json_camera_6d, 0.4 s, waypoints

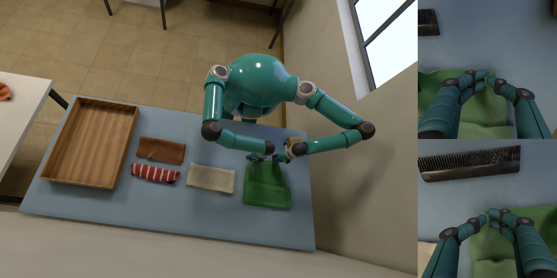R 267 123 1151, -8 34 94, 100 6 6, 1, tips 0 -9 143, 12 9 145, -12 9 145. L 418 132 1163, -12 34 93, 99 11 9, 0, tips 0 7 142, 12 -8 145, -12 -9 145. Base. Camera 1117, 10 -37 -92
{"right": {"position": [0.267, 0.123, 1.151], "rotation": [0.037, -0.938, 0.345, 0.996, 0.063, 0.065], "gripper": 0.001, "thumb": [0.000, -0.009, 0.143], "index": [0.012, 0.009, 0.145], "middle": [-0.012, 0.009, 0.145]}, "left": {"position": [0.418, 0.132, 1.163], "rotation": [0.075, -0.933, 0.352, 0.989, 0.113, 0.091], "gripper": 0.000, "thumb": [0.000, 0.007, 0.142], "index": [0.012, -0.008, 0.145], "middle": [-0.012, -0.009, 0.145]}, "base": [0.000, 0.000, 0.000]}

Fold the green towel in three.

{"right": {"position": [0.271, 0.084, 1.161], "rotation": [0.089, -0.944, 0.319, 0.992, 0.111, 0.053], "gripper": 0.000, "thumb": [0.000, 0.006, 0.135], "index": [0.012, -0.003, 0.140], "middle": [-0.012, -0.003, 0.140]}, "left": {"position": [0.422, 0.103, 1.169], "rotation": [0.111, -0.945, 0.307, 0.986, 0.142, 0.082], "gripper": 0.000, "thumb": [0.000, -0.007, 0.135], "index": [0.012, 0.002, 0.139], "middle": [-0.012, 0.003, 0.140]}, "base": [0.000, 0.000, 0.000]}
